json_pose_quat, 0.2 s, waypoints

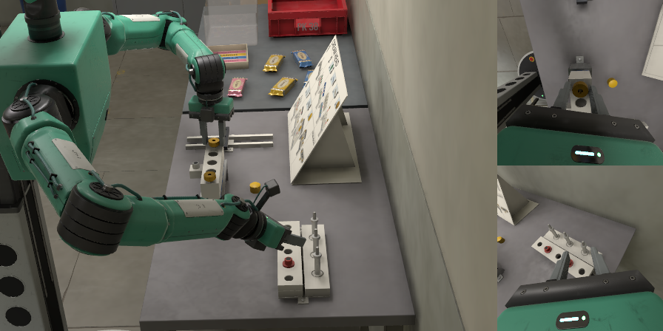R 575 -238 158, 62 51 -60, 64 -77 0, 42. L 379 250 135, 0 0 -100, 97 -23 0, 37. Base. Camera 558 -1699 1195, -4 86 -51, 100 2 -5
{"right": {"position": [0.575, -0.238, 0.158], "rotation": [0.150, -0.843, -0.302, -0.419], "gripper": 0.042}, "left": {"position": [0.379, 0.250, 0.135], "rotation": [0.002, -0.783, -0.622, 0.001], "gripper": 0.037}, "base": [0.000, 0.000, 0.000]}

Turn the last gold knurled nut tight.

{"left": {"position": [0.379, 0.250, 0.134], "rotation": [0.002, -0.785, -0.619, 0.001], "gripper": 0.022}}
